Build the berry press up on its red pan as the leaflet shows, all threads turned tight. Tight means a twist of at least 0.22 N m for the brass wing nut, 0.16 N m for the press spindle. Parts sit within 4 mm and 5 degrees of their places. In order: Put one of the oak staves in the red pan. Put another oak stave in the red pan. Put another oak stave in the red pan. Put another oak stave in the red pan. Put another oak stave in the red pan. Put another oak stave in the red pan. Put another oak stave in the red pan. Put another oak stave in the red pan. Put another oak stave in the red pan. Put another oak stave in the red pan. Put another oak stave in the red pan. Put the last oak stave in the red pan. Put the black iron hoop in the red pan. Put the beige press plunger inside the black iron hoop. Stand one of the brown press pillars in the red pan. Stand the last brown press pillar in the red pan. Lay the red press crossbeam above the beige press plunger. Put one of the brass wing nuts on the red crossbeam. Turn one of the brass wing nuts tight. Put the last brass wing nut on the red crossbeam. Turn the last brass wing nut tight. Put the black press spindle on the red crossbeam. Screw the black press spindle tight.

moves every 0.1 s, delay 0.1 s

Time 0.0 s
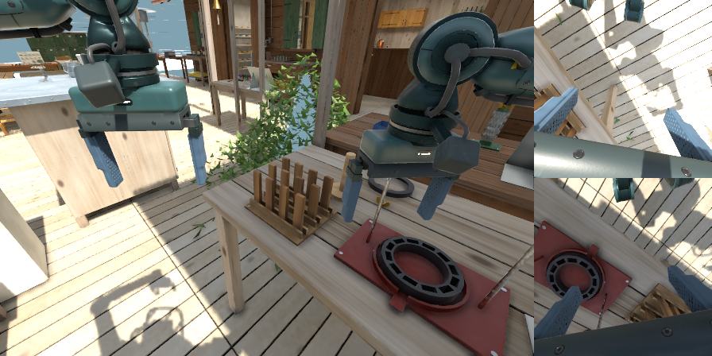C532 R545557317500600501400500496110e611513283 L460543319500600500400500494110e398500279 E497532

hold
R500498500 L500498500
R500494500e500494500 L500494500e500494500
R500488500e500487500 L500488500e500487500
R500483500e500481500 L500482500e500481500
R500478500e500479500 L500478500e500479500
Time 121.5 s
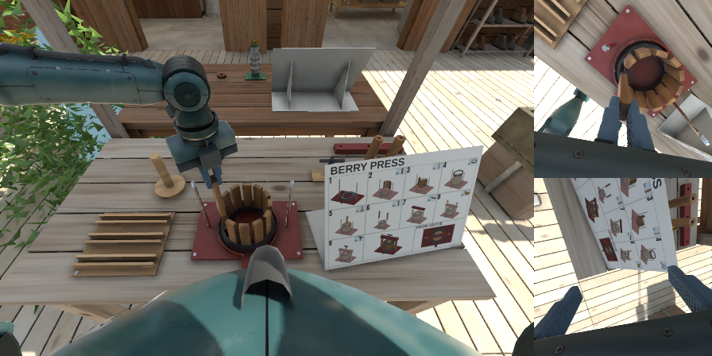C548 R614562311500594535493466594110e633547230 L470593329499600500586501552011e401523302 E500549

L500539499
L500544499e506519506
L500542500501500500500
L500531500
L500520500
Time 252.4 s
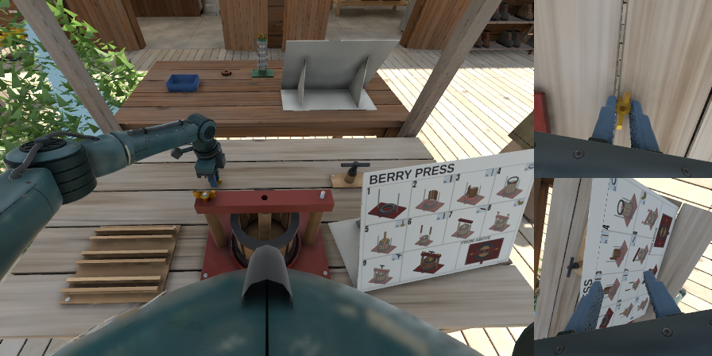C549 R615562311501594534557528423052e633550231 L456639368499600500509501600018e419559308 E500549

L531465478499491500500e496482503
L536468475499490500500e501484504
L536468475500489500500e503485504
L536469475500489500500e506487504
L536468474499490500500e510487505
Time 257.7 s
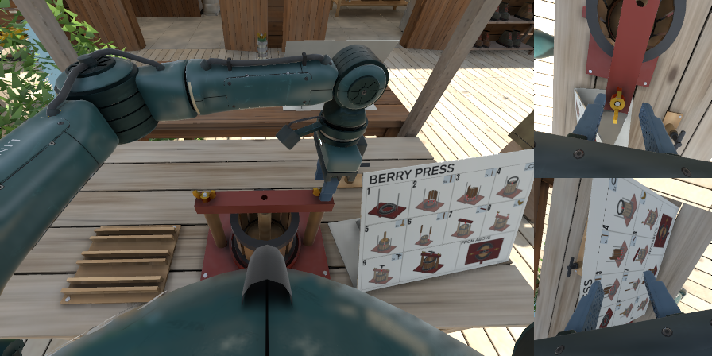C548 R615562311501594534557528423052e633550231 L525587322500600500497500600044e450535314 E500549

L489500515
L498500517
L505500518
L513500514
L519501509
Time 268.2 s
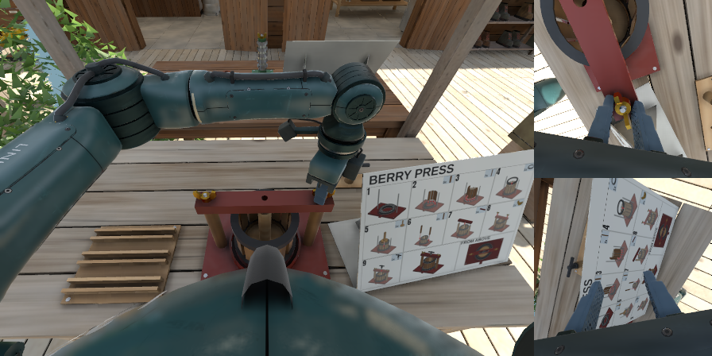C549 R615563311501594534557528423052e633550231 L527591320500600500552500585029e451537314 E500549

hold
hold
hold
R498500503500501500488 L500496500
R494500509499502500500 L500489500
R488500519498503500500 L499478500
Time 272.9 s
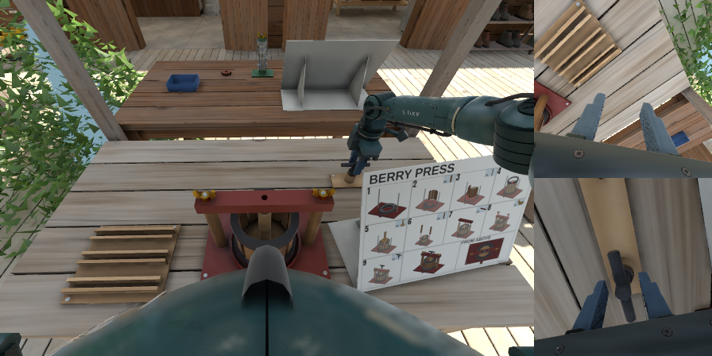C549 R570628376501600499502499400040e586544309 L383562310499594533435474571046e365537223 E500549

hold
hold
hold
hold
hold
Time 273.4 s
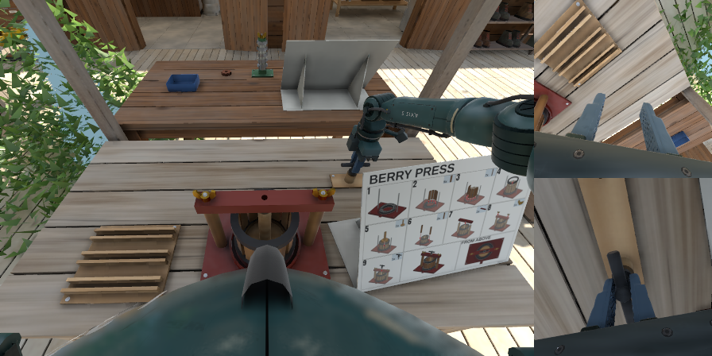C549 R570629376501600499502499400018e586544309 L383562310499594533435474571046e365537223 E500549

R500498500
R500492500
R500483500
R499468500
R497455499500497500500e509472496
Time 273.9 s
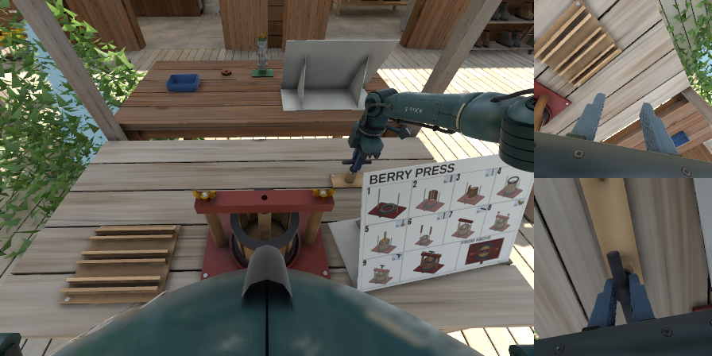C549 R570624375501600499502499400017e587542309 L383562310499594533435474571046e365537223 E500549

R489454492500487500500e511469494
R481461485500476500500e511473493
R476471480500469500500e510479493
R473477479500466501500e507482494
R472480478499465500500
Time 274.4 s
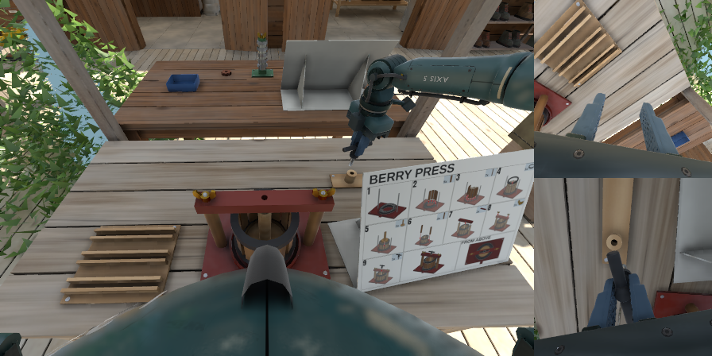C549 R561605369501600500538500407017e593528306 L383562310499594533435474571046e365537223 E500549

R472480478499464500500
R471480478500464500500
R472480478500465501500
R472480478500465500500
R472480478500465500500
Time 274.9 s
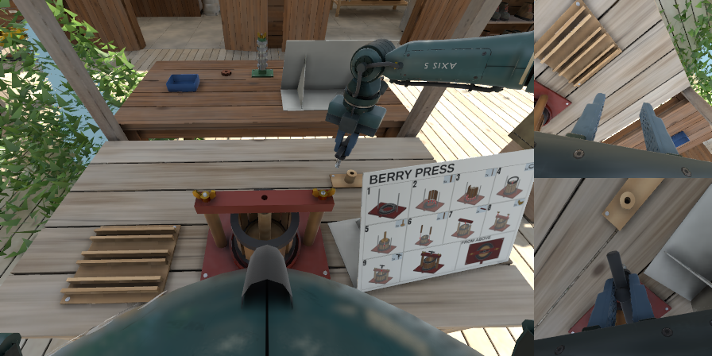C549 R546594358501600500586500450017e594521304 L383562310499594533435474571046e365537223 E500549

R472481478500465500500
R472480478499465500500
R472480478499465500500e492489501
R472481478500465501500e491488501
R472480478500465501500
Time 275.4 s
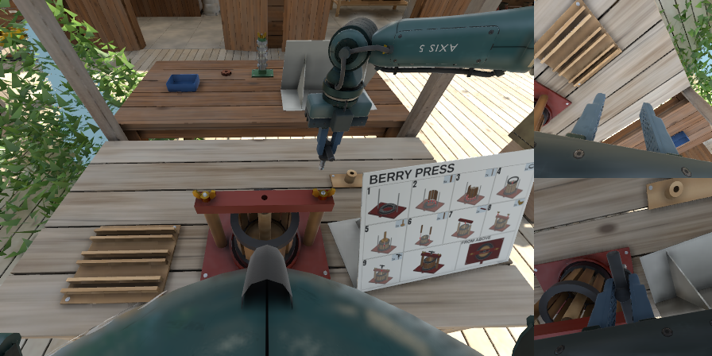C549 R531584346501600501599499512017e592516304 L383562310499594533435474571046e365537223 E500549

R472480478500465500500
R472481478500465500500
R472481478500465500500
R472480478500465500500
R473480478500465500500
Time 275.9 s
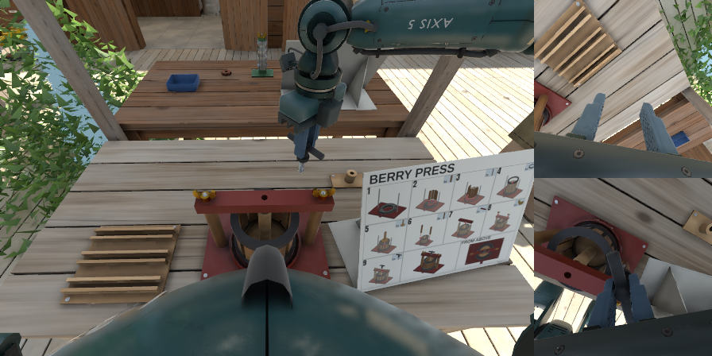C549 R516574335500600501571499570017e586512305 L383562310499594533435474571046e365537223 E500549

R472481478500465500500
R472481478499465500500e480491504
R474484479499467500500e480492503
R476490481500470500500e482497504
R482506486500478500500e487504505
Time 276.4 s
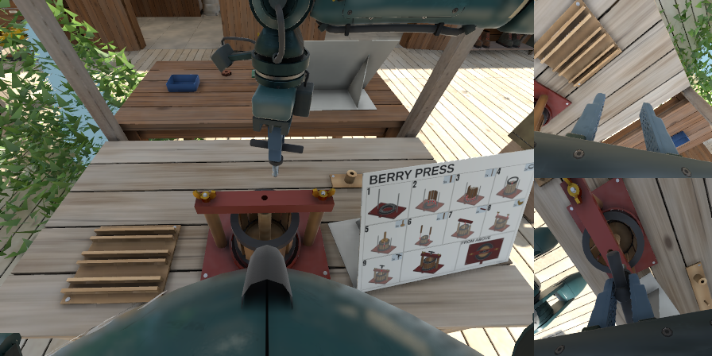C548 R502565323500600501516499599017e576508307 L383562310499594533435474571046e366537223 E500549

R489520492500486500500
R496523497500493500500
R499519499
R500510500
R500503500
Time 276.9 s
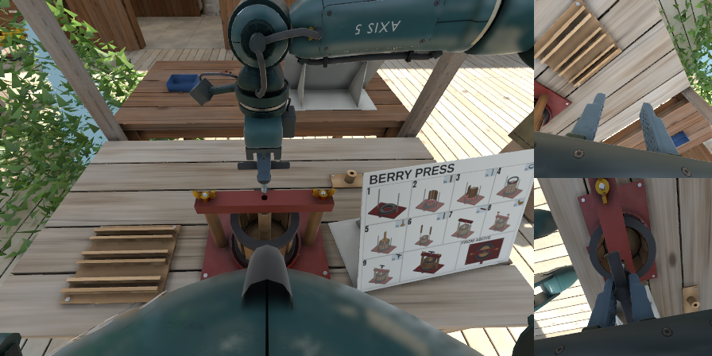C549 R498573320500600501498499600017e571512310 L383562310499594533435474571046e365537223 E500549

hold
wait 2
R500502500
R500505499499500501500
R500507499
R501507500
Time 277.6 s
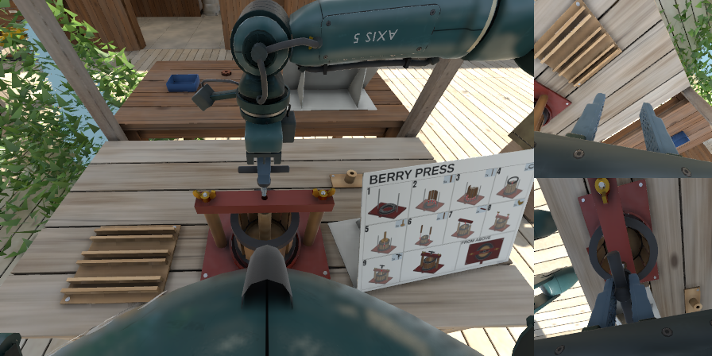C549 R498575320500600500498500600017e572513310 L383562310499594533435474571046e365537223 E500549

R500507500
R500506500
R500505500
R500504500
hold
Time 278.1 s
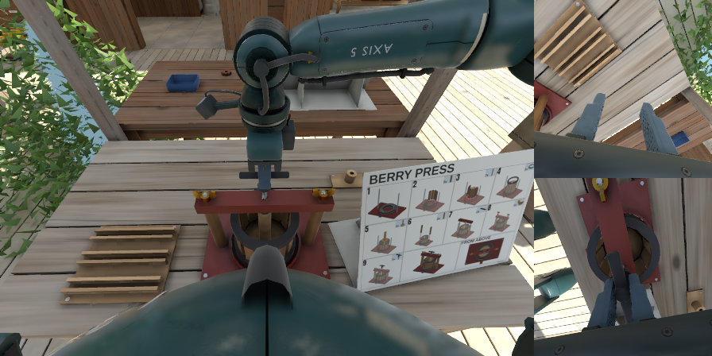C549 R498579320500600500498500600018e572515311 L383562310499594533435474571046e365537223 E500549

hold
hold
R500500500500517500500
R500500500500534500500
R500501500500541500500
R500501500500539500540
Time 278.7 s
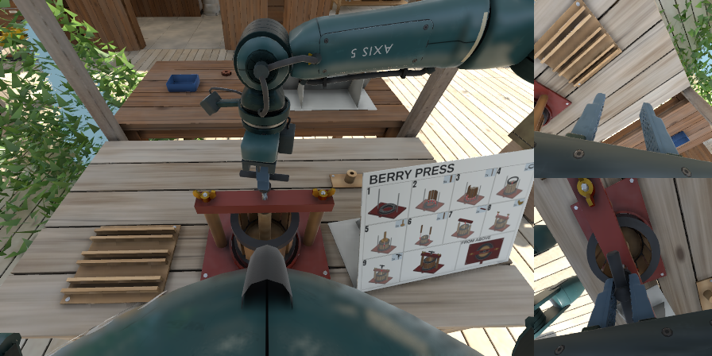C549 R498579320500600500522500598018e572514310 L383562310499594533435474571046e365537223 E500549

R500501501500525500540
R500501501500509500540
R500500500500501500540
R500500499500500500533
hold
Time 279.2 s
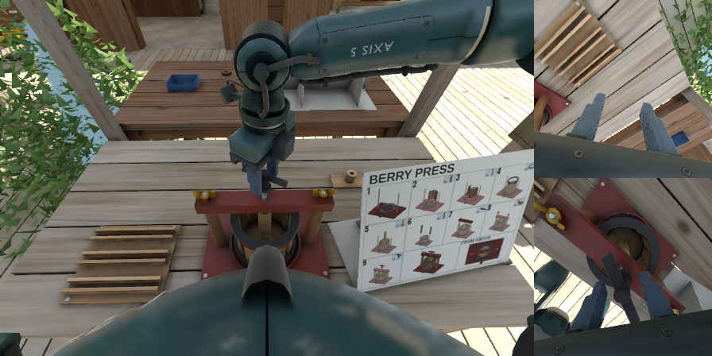C549 R498579320499600501556500583048e571513310 L383562310499594533435474571046e365537223 E500549

hold
hold
R500499501
R501498502500499500500
R502497504
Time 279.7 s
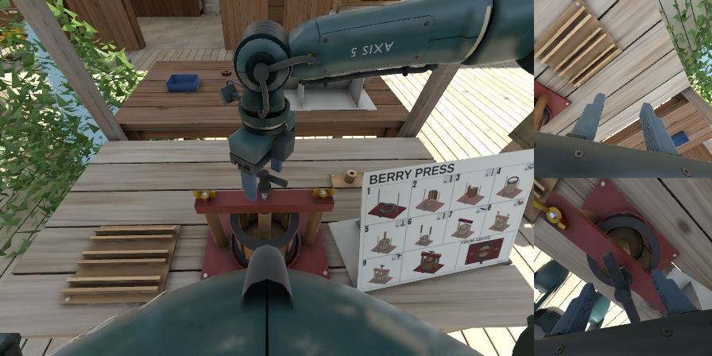C548 R498579320499600501556500583072e571513310 L383562310499594533435474571046e365537223 E500549

R503497505500499500500e502496498
R504497505
R504496505
R502496506
R495498512
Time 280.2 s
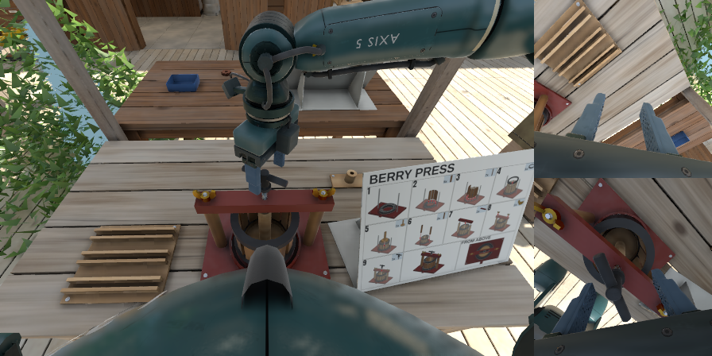C548 R500577323500600501555500584072e573511309 L383562310499594533435474571046e365537223 E500549

R489500518
R492501522
R500501522
R510501520
R518501515
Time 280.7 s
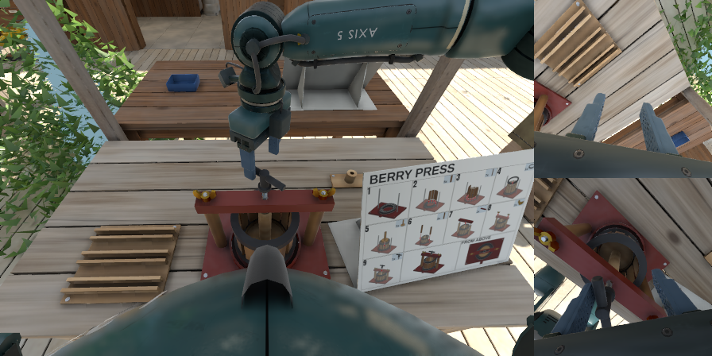C548 R497577331500600500554500584072e569513311 L383562310499594533435474571046e366537223 E500549

R524501506
R525501497
R522501488
R517501481
R509501477
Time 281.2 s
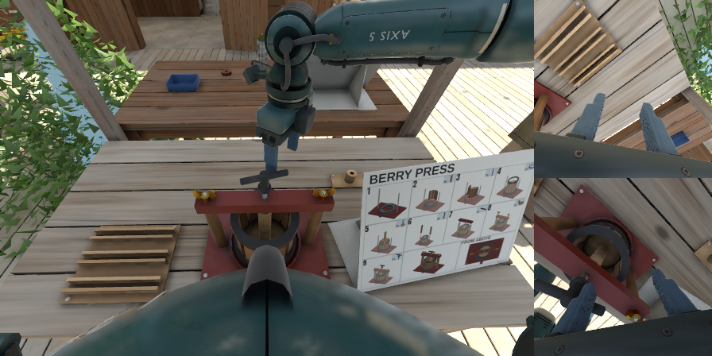C549 R508578333499600501555500584072e579514309 L383562310499594533435474571046e365537223 E500549

R500501477
R490501480
R482501485
R476501493
R475501503e475496506
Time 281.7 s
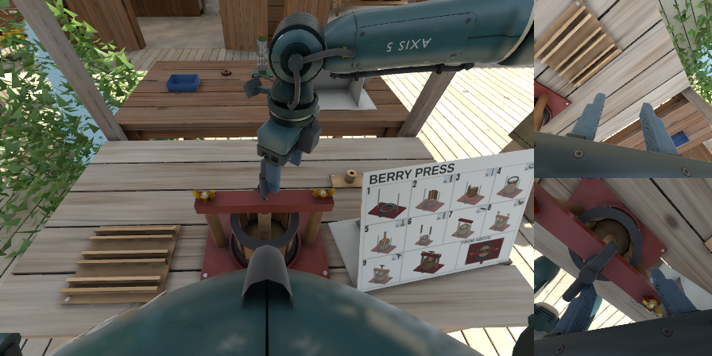C549 R507578323500600501555499584072e579513308 L383562310499594533435474571046e365537223 E500549

R477501512e476499506
R482501519
R491502522
R500502523
R510501520
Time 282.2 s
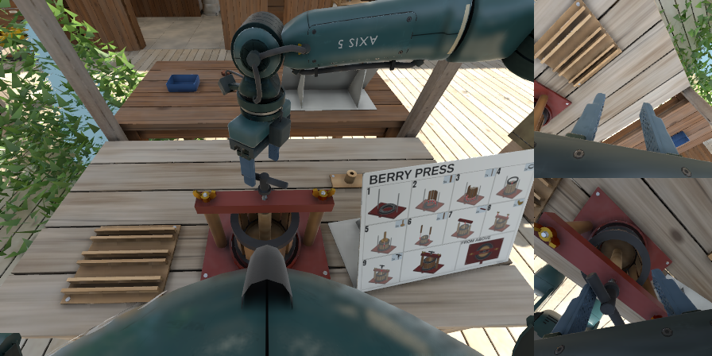C548 R497579329500600500554500584072e569514311 L383562310499594533435474571046e366537223 E500549

R518501515
R524501507
R525502497
R523501488
R518501481
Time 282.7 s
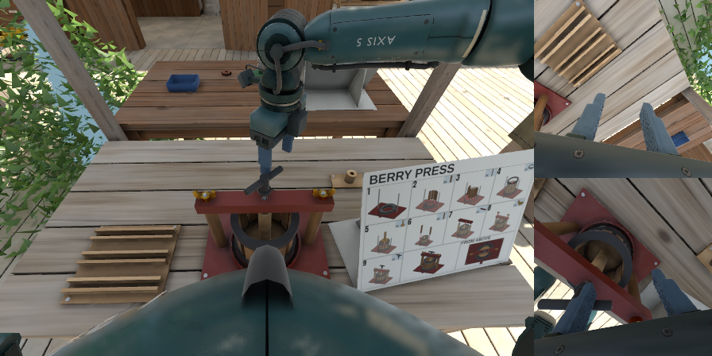C549 R506580334499600501555500584072e576515310 L383562310499594533435474571046e366537223 E500549

R509501478
R500502477
R490501480
R482501484
R476501494
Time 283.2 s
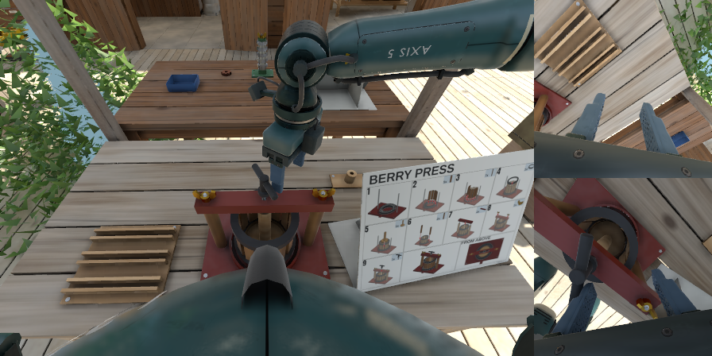C549 R509581324500600501555499584072e581514308 L383562310499594533435474571046e365537223 E500549

R474501503
R477501512
R482501518
R491501522e487501503
R500501523
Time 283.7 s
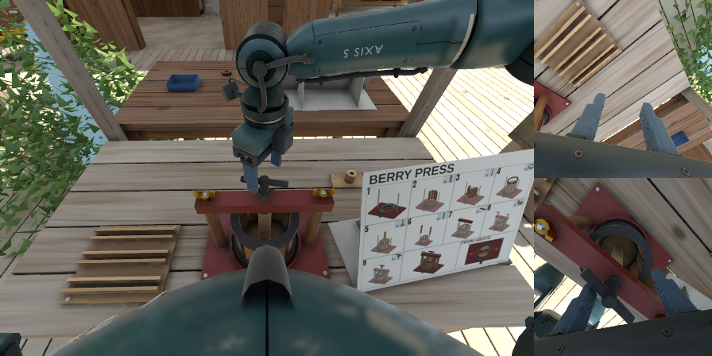C548 R498581327500600500554500584072e570515311 L383562310499594533435474571046e365537223 E500549

R510501521
R518501515
R524502506
R526502497
R523501488
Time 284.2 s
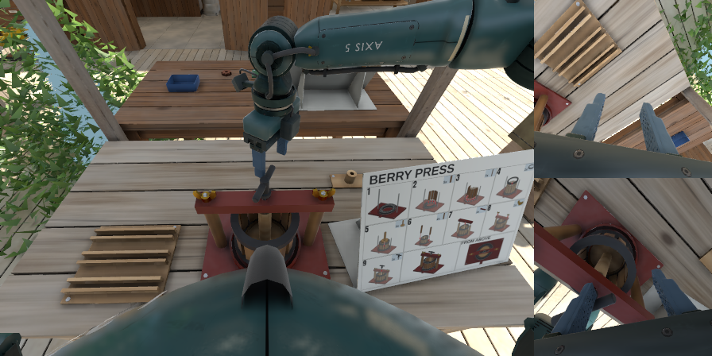C549 R503582335499600500555500584072e573516311 L383562310499594533435474571046e366537223 E500549

R518501482
R509501478
R500501477
R490501480
R482501484
